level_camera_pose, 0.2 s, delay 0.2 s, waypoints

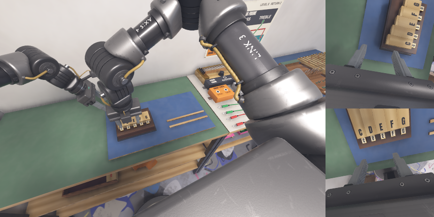R -138 439 305, -5 99 12, 95 0 32, 60. L -281 459 430, 45 88 16, 32 0 -95, 60. Base. Camera 603, 0 76 65, 100 0 0
R465610326495599512595500532060 L430615358545588516532500405060 B500500500

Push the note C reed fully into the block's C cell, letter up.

R466609326495599513595500531060 L429614358545588515532500405060
